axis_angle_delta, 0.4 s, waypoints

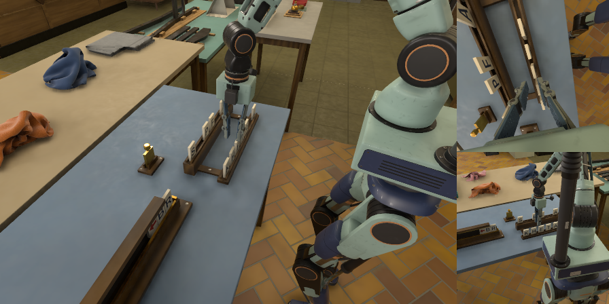R 437 98 109, 1 1 -100, -99 -17 -1, 26. Base. Camera 149 693 612, 34 -67 -66, -88 -47 2

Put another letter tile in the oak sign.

position: -0.3 -2.4 -0.2; rotation: -0.90 0.44 -0.01 0.3
base: 0.0 0.0 0.0
